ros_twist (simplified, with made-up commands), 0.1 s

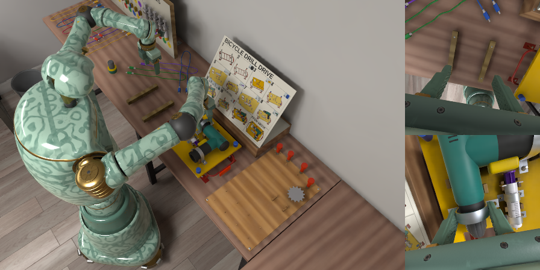R 524 -14 121, 6 -19 -98, -96 -26 -1, 51. L 405 302 226, 1 0 -100, 27 -96 0, 72. Base. Camera 161 -829 1349, 22 52 -83, 92 -40 0

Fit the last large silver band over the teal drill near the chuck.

right_twist: {linear: {x: 0.009, y: 0.004, z: -0.018}, angular: {x: 0.00, y: 0.00, z: 0.00}}
right_gripper: {position: 0.043}
left_twist: {linear: {x: 0.000, y: 0.000, z: 0.000}, angular: {x: 0.00, y: 0.00, z: 0.00}}
left_gripper: {position: 0.072}
cmd_vel: {linear: {x: 0.000, y: 0.000}, angular: {z: 0.00}}
